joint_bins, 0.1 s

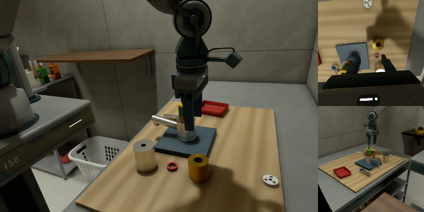R joints -12 35 10 102 -8 44 24, 545 174 157, 0 0 -100, 2 -100 0, 62. Torso joints 585. Base. Camera 681 -249 392, -43 81 -40, 90 43 -10

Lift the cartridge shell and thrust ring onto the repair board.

122 123 129 128 129 133 134 135 128 128 128 128
